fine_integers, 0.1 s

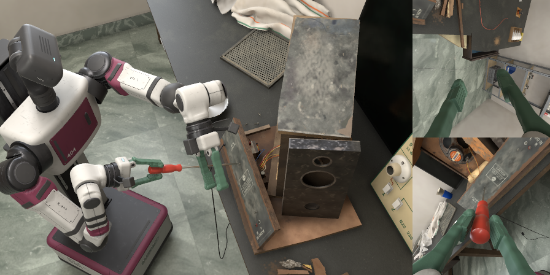R 395 3 202, 60 70 -40, 5 -53 -85, 21. L 617 -41 358, 54 -54 -65, 67 -19 72, 48. Camera 932 -523 1349, -33 49 -81, 88 46 -8
39503,306,20222,-20246,3284,-6992,2071,61671,-4054,35814,19304,12188,2349,4818

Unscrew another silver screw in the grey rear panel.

39501,296,20295,-18320,7845,-4146,9,61657,-3985,35795,19302,12191,2356,4818
